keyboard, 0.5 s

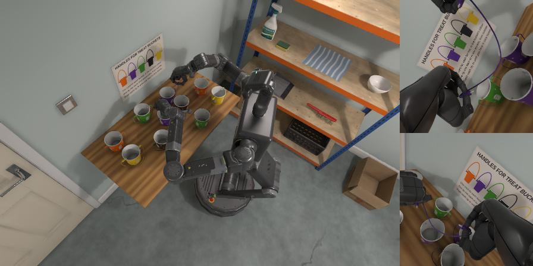R -68 1007 947, -14 98 -10, -95 -11 28, 0, tips 18 36 106, 19 54 108, 7 45 63, -10 43 56, -22 42 51. L -169 1101 817, -46 87 16, 36 35 -87, 0, tips 18 -37 105, 19 -56 107, 7 -45 63, -10 -43 56, -22 -41 51. Base. Camera 2143, 6 85 52, 100 -7 0

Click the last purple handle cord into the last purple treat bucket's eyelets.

R> d11 f61 s3 k3 e3 l3 L> d5 f4 s10 i10 q1 l16
